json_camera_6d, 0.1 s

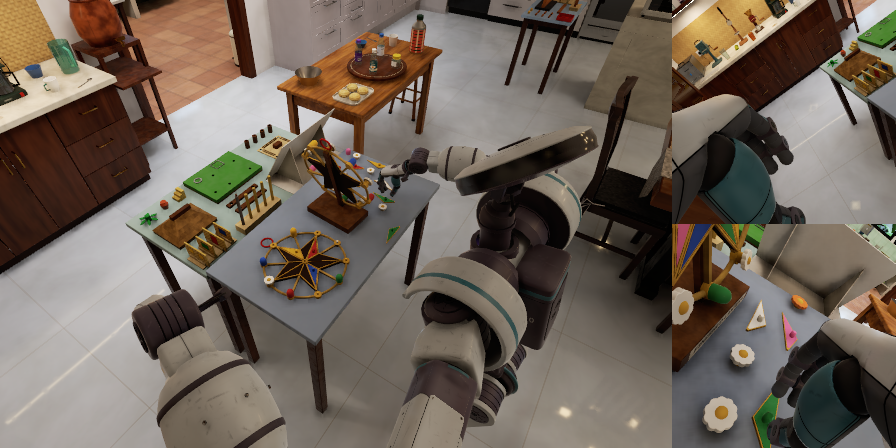R 241 -154 1848, -1 68 73, -74 -50 45, 24, tips 21 36 154, 33 80 155, 9 80 154. L -333 238 827, -1 69 73, 79 46 -42, 50, tips 21 -23 153, 34 -93 155, 9 -93 155. Base. Camera 2085, -2 -70 -71
{"right": {"position": [0.241, -0.154, 1.848], "rotation": [-0.669, 0.538, -0.512, -0.743, -0.496, 0.450], "gripper": 0.024, "thumb": [0.021, 0.036, 0.154], "index": [0.033, 0.080, 0.155], "middle": [0.009, 0.080, 0.154]}, "left": {"position": [-0.333, 0.238, 0.827], "rotation": [0.618, -0.566, 0.546, 0.786, 0.455, -0.417], "gripper": 0.050, "thumb": [0.021, -0.023, 0.153], "index": [0.034, -0.093, 0.155], "middle": [0.009, -0.093, 0.155]}, "base": [0.000, 0.000, 0.000]}

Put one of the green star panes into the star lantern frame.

{"right": {"position": [0.235, -0.155, 1.855], "rotation": [-0.674, 0.542, -0.502, -0.739, -0.506, 0.445], "gripper": 0.024, "thumb": [0.021, 0.036, 0.154], "index": [0.033, 0.080, 0.155], "middle": [0.009, 0.081, 0.155]}, "left": {"position": [-0.332, 0.238, 0.826], "rotation": [0.618, -0.566, 0.546, 0.786, 0.456, -0.417], "gripper": 0.051, "thumb": [0.021, -0.022, 0.153], "index": [0.034, -0.093, 0.155], "middle": [0.009, -0.093, 0.155]}, "base": [0.000, 0.000, 0.000]}
